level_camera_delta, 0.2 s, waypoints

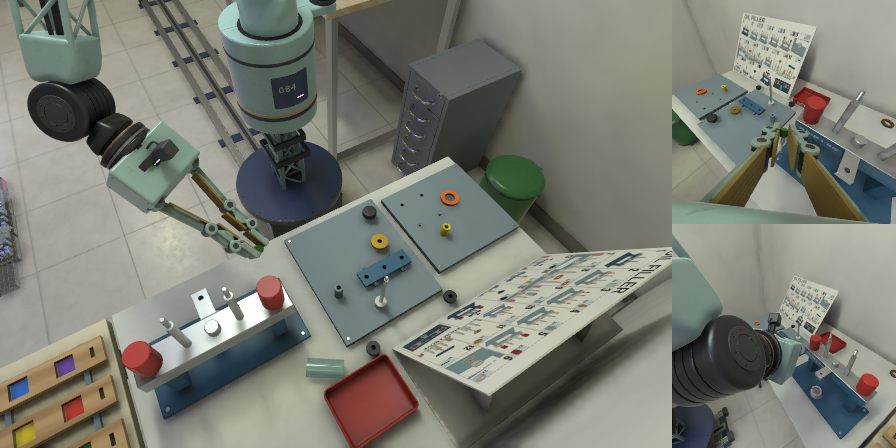R -151 600 358, 71 63 -32, -46 6 -89, 14. Base. Camera 764, 0 83 56, 100 0 0

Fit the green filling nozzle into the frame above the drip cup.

R478487491491497483494
